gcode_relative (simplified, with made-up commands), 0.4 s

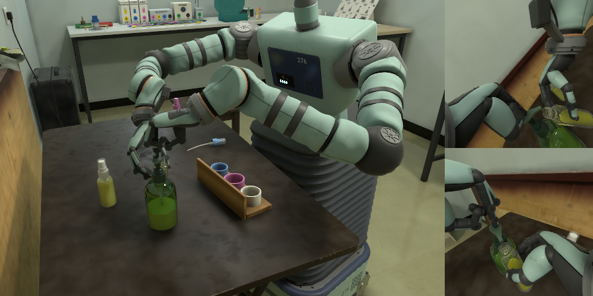R 636 39 843, -19 70 -69, 97 2 -24, 25, tips 11 19 104, 18 56 106, 3 57 106. L 659 84 906, 30 -18 -94, -81 47 -35, 0, tips 18 -37 68, 14 -41 105, 5 -37 63. Base. Camera 971 662 1235, -57 -69 -44, -77 64 -1

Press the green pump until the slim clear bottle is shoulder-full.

T1 G91 G1 X-0.4 Y-0.1 Z0.1 A0.0 B0.0 C0.0 S10.4
T2 G91 G1 X-0.1 Y0.1 Z7.2
